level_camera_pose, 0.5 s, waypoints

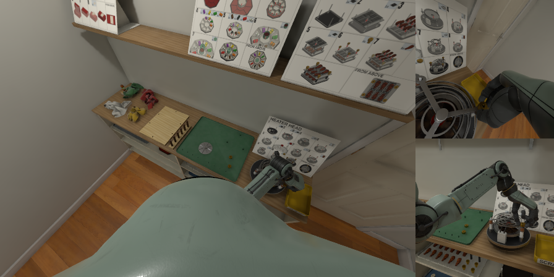R 442 796 229, 0 100 -1, 97 0 -22, 16, tips 20 39 149, 31 73 150, 7 73 150, -13 48 73. Base. Camera 1807, 0 83 56, 100 0 0
R610699307500600499597500478016t500500500i500500500m500500500r500500500 B500500500

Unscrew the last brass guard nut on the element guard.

R611699307500600500591500542001t500514495i499494498m500494498r500502495
